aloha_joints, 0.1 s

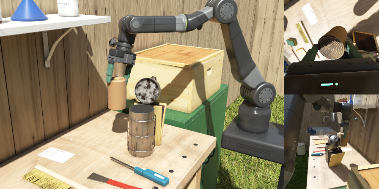R joints -48 39 51 8 75 61, 522 463 263, 7 28 -96, -24 -93 -29, 80. Torso joints 494. Camera -159 1408 611, 48 -81 -33, -86 -52 2
[-0.839, 0.688, 0.888, 0.137, 1.308, 1.069, 0.73, 0.494]

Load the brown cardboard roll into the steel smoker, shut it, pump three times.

[-0.892, 0.679, 0.836, 0.077, 1.339, 1.299, 0.70, 0.494]
